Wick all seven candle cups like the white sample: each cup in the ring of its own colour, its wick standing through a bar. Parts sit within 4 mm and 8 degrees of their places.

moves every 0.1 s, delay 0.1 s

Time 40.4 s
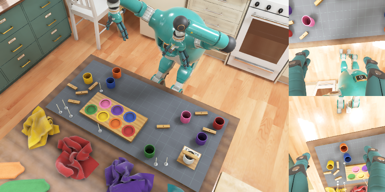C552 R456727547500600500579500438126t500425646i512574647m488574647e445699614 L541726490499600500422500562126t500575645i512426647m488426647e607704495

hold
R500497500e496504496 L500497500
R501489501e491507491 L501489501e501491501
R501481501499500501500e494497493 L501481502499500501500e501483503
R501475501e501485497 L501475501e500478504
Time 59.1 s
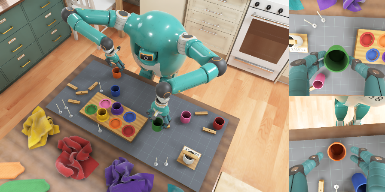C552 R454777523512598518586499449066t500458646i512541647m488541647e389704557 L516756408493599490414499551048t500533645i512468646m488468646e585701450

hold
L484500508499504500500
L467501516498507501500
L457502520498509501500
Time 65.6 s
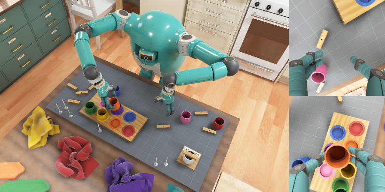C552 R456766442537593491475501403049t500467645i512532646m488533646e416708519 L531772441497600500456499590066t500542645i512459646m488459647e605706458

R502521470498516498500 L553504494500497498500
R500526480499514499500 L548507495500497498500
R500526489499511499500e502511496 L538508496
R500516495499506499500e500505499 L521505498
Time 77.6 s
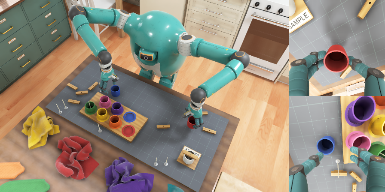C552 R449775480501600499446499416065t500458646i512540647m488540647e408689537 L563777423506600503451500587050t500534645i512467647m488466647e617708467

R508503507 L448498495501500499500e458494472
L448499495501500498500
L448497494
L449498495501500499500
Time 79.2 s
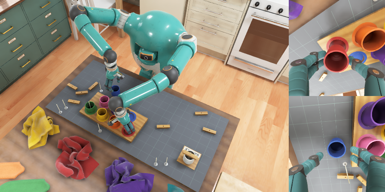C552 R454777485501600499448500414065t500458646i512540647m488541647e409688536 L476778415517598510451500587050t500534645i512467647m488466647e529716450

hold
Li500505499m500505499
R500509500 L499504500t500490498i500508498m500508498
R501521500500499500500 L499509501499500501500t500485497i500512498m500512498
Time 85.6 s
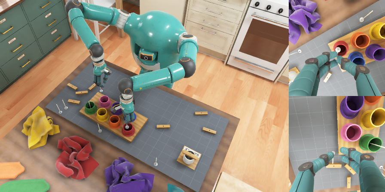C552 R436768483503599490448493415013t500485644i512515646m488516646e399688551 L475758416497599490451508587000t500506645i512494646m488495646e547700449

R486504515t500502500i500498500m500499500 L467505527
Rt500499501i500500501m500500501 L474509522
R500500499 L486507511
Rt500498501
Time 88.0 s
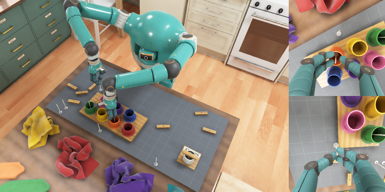C552 R431769485503599489449492414000t500494645i512506646m488503646e397689554 L451767425487599494450499587013t500515645i512485646m488486647e530708452

R515477458 L471506485502500508500
R513489463500500501500 L483503492
R511501470
R506505484
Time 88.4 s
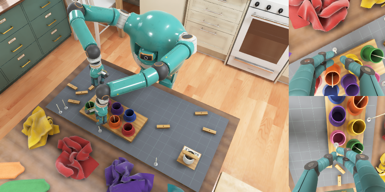C552 R438760465502599490449492414000t500494645i512506646m488503646e408689537 L438769419477597497451491586013t500516645i512485647m488486647e517715457

R502502495 L500500499
hold
hold
R500511500501500500500e502502496 L500512500
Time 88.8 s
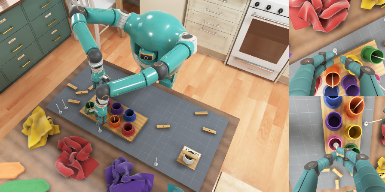C552 R439761463502599490449492414000t500494645i512506646m488503646e409689536 L438769419477597497451491587013t500516645i512485647m488486647e517715457

R500523499503500500500e503508490 L500522500
R500528499e499513491 L500523500501501500500
R500524500i500497499e499509494 L500515499t500496500i500504500m500504500
R500519501 L500510500i500505500m500505500
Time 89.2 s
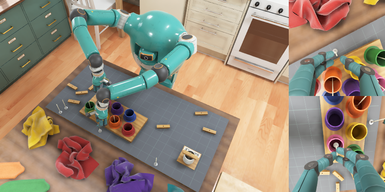C552 R439770462502600492449494414000t500494645i512506646m488503646e409693533 L438777419477597498451490587013t500516645i512485647m488486647e518720456

R500514501t500502499i500498499m500498499 L500505500t500495500m500505500
R500509500t500501500i500499500m500499500 Lt500495500i500505500m500506500
R500505500501500500500t500499500i500501500m500501500 Lt500496500i500505500m500506500
Rt500498500i500502500m500502500 Lt500495500i500505500m500505500
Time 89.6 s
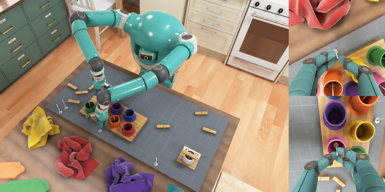C552 R439776463502600492449494414000t500494645i512507646m488503646e408695532 L438779419476597498451490587003t500511645i512490647m488491647e518721456

R500498500t500496500i500504500m500504500 Lt500499500i500501500m500501500
R500487500t500495500i500505500m500505500 Lt500496499i500503499m500503499
R497477499t500493500i500507500m500509500 L501497500t500496498i500503498m500503498
R482477496499498501500t500494500i500505500m500508500 L502484501i500504498m500504498
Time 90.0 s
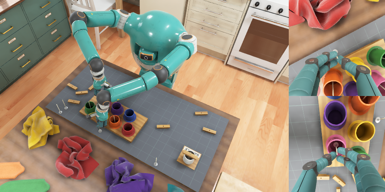C552 R439774463502600493449495414001t500490645i512510646m488507646e409694532 L438779419476597498451490587000t500508645i512493647m488495647e518720456

R465484492498496501500 L503469502
R453491490498494502500e491504508 L509459505e514473497
R447496490499494503500e492507505 L516457509i500503499e524469493
R447498489498494503500e491511503 L525460512e534471490
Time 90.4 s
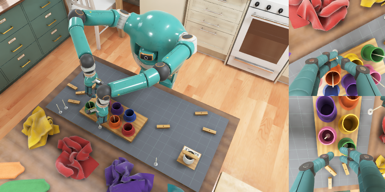C552 R425766460500600491454492411013t500484645i512515646m488514646e406694536 L440767420476597497451490587000t500506645i512494646m488496646e521713455

R447500489498494503500e492513501 L531466516e542473490
R446501489498494503500e494514499 L537473519
R446502489497494502500e496515494 L541480521
R446503489497493502500 L542487521
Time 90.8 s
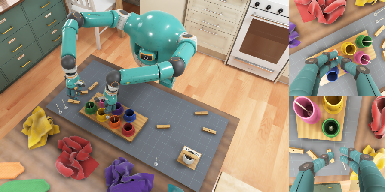C552 R398767455497599488464488408013t500484645i512515646m488514646e402701535 L456751428476597497451491587000t500506645i512494646m488497646e545699450

R447502488497493503500 L543492522
R453509490498495503500 L542508521
R461508491498496502500 L537518518
R477506495 L525528513
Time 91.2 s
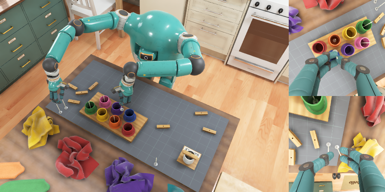C552 R376769450496599484472484405013t500484645i512515646m488514646e404711528 L475750437476597497451491587000t500506645i512494646m488497646e565697448

L513531507e513507499
L505520503e504503499
R499499500500500501500 L501506500
hold
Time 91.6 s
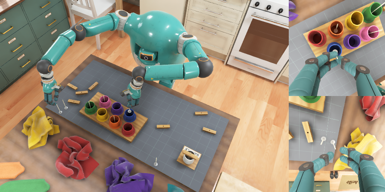C552 R372770449495599484474483405013t500484645i512515646m488514646e404713527 L480760440476597497451491587000t500506645i512494646m488497646e568699448

L500501500
R500503500 L500503500
R499512500 L499512500
R499521500500500501500 L498522500500500499500
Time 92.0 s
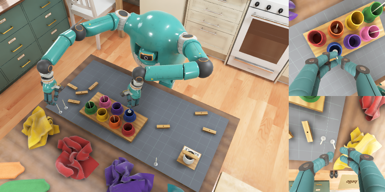C552 R372770449495599484474483405013t500484645i512515646m488514646e405712527 L480760440476597497452491587000t500506645i512494646m488497646e568700447

R499522500 L498526500
R499516500t500504500i500496500m500497500 L499525500
R500510500t500505500m500496500 L500520501
R501505500i500495500m500496500 L501514500t500498499
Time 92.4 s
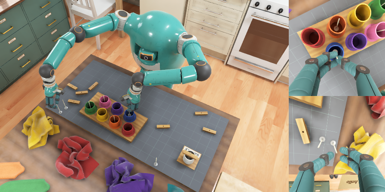C552 R372779449494598484474483405011t500486645i512513646m488513646e403717528 L479772440477597497451491587000t500506645i512494646m488497646e567705445

Rt500505500i500495500m500496500 L501508500t500499500i500501500m500501500
Rt500505500i500495500m500496500 L500504500t500501500i500499500m500499500
Rt500505500i500495500m500496500 Lt500502500i500498500m500497500
Rt500504500i500495500m500495500 L500498500t500504500i500496500m500496500
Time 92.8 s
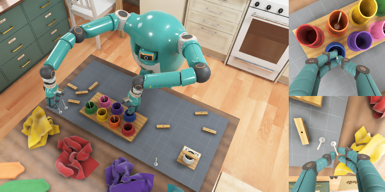C552 R372780449494598484474483405001t500491645i512509647m488509646e403717528 L479775440477597497451491587000t500507645i512493647m488496646e567706445

Rt500501500i500499500m500499500 L500488500t500505500i500495500m500495500
R502498499t500503498i500498498m500499499 L501477497t500507500i500494500m500492500
R512490498i500498498e502487501 L507474485500502498500i500495500m500492500
R524480497t500504499i500497499m500498500 L515477472499503495500
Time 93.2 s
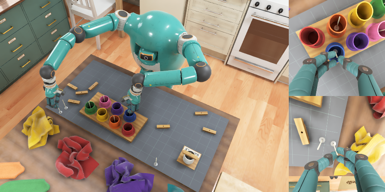C552 R372779449494598484474483405000t500493645i512507647m488506646e403717528 L480770439477597497451491587005t500512645i512489646m488491646e567704446

R535476495 L521484461498504494500m500497501e503494502
R543478494 L524493454497505494500t500501501e504498501
R546479494m500499499 L525498451497505494500m500499501
R547480494i500496499m500498499 L526501451497505494500
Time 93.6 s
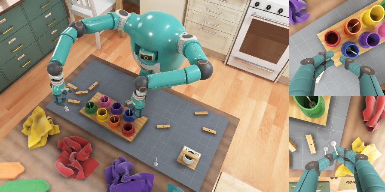C552 R387770447494598483474482405000t500495645i512506647m488506647e404707530 L488763423485599496457497590013t500515645i512486646m488485646e569702447

R548481493 L525502451496506494500
R548482493e516483492 L525503451496506494500
R549483493e519482492 L525503451496505494500
R549484493 L525504452496505494500
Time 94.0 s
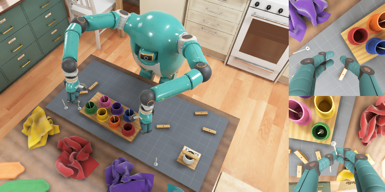C552 R408761444494598483474482405000t500495645i512506647m488505646e410699528 L499763401493599492464505593014t500516646i512485647m488485647e567706445

R549488493 L525504452495505494500
R548495494 L524506453495505494500
R540506495 L522508457496505495500
R528516496 L518510465497504496500
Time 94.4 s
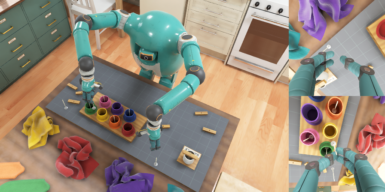C552 R430756441494598484474483405000t500495645i512505647m488505646e418694523 L511766380501599487472513595014t500516646i512485647m488485647e559711444

R514514498 L510507479
hold
R500499500
R500500500
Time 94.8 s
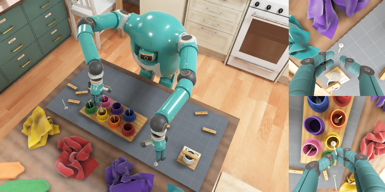C552 R437761440494598484474483405000t500495645i512505647m488505646e421696521 L516769370504599484476516596014t500516646i512485647m488485647e551716444

R500503500 L500502500
R500512499501501501500e503503496 L499512500499500499500
R499521499502501502500e505507493 L499521500e504505499
R500526499e501510495 L500521499
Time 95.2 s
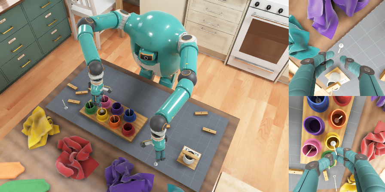C552 R437763440494599484474483405000t500495645i512505647m488505646e421696520 L516770370504599483476517596014t500516646i512485647m488485647e552716443

R500525499e499510496 L500516500t500495500i500504500m500505500
R500520500 L500511501t500494500i500505500m500506500
R500513500 L500504500t500494500
R500508500t500500499i500500499m500501500 L500501500t500494500i500505500m500506500
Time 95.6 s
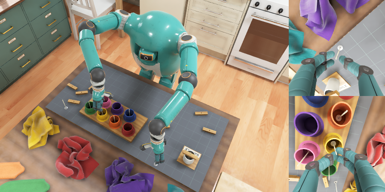C552 R437773439493599485474484405000t500495645i512505647m488505646e421701518 L515778370505598483476517596008t500513646i512488647m488488647e553719443

R500505501t500494500i500506500m500506501 Lt500494500i500505500m500506500
Rt500490500i500509500m500509501 Li500505500
R500498500t500490500i500509500m500509500 Lt500498499i500501500m500502499
R500488499i500506500 Lt500495497i500503498m500503498
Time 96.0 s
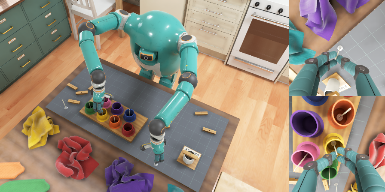C552 R437776440492599485474484405002t500490645i512509647m488509647e421702518 L515778370505598483476517596000t500506646i512492647m488494647e553719443

R499477501t500497500m500503500 L499498501
R492472510502497499500 L494487508t500495498i500504498m500503499
R483475520503493499500t500495500i500505500m500505500e484486518 L487476517i500504499
R475488530503491498500t500493500i500507500m500507500e475488525 L478474527
